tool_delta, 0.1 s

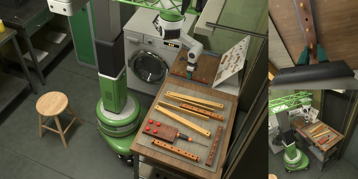R 413 1412 1446, 0 100 0, 40 -1 92, 29. Base. Camera 2311, -1 73 68, 100 1 0

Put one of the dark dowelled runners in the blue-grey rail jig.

R502499507501500500471 B500500500
